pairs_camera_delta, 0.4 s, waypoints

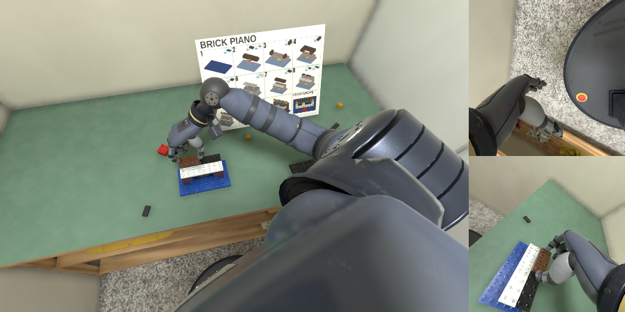R -136 5 646, 4 62 78, -97 20 -11, 33, tips 15 14 124, 15 80 126, 6 43 73, -10 40 65, -22 39 56. L -184 745 684, 65 67 36, 69 -31 -65, 96, tips 15 12 123, 21 -106 124, 4 -106 125, -13 -107 122, -28 -104 102. Base. Head -43 58. Camera 1435, 0 -53 -85

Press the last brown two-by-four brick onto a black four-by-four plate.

R: position x=+0 y=-3 z=-4 rotation rx=+0.0 ry=-0.2 rz=+0.7 grip=-5 thumb thumb_x=+0 thumb_y=+5 thumb_z=+0 index index_x=+0 index_y=-3 index_z=+0 middle middle_x=+0 middle_y=+0 middle_z=+0 ring ring_x=+0 ring_y=+0 ring_z=+1 little little_x=+1 little_y=+0 little_z=+2 | L: position x=+0 y=+0 z=+0 | base forward=+0 left=+0 turn_left=+0.0
